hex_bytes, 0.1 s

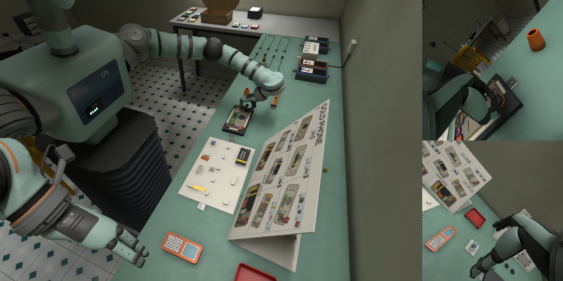R -164 361 100, 0 100 0, 93 0 -38, 81, tips 13 -10 103, 18 89 104, 3 90 105. L 152 614 747, 0 100 0, 93 0 -37, 0, tips 14 -33 90, 16 -42 91, 6 -37 58. Base. Camera 629, -2 74 68, 100 2 0

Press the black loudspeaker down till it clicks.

8008008008008008000008008008008008008008008008008038038107FF80180EFF6800800800800800800800800800800800800
